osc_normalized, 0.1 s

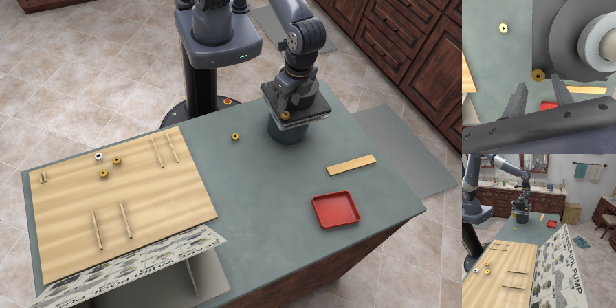R 572 62 1075, 0 0 -100, -34 94 0, 42. Base. Camera 1113 -318 1782, -51 21 -83, 33 94 3

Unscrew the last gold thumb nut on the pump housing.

[-0.001, -0.001, -0.008, 0.000, 0.000, 0.000, 0.23, 0.000, 0.000, 0.000]
